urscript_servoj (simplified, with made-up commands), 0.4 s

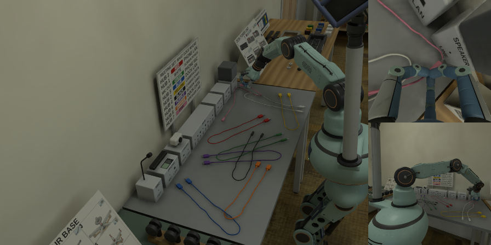R joints 47 68 52 39 40 -9, 564 -503 845, 49 -2 -87, 37 -90 23, 1, tips 0 -8 133, 6 4 129, -7 7 134. Torso joints 303. Base. Camera -65 1486 1977, 40 -73 -55, -90 -42 -9
servoj([0.8207, 1.1951, 0.9057, 0.6804, 0.6968, -0.1488])
rq_move(254)
set_thumb([0.000, -0.008, 0.133])
set_index([0.006, 0.004, 0.129])
set_middle([-0.007, 0.007, 0.134])
set_torso([0.303])
set_base([0.000, 0.000, 0.0000])

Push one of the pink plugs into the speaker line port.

servoj([0.8176, 1.2004, 0.9034, 0.6928, 0.6865, -0.1615])
rq_move(255)
set_thumb([0.000, 0.000, 0.127])
set_index([0.001, 0.001, 0.126])
set_middle([0.004, -0.002, 0.124])
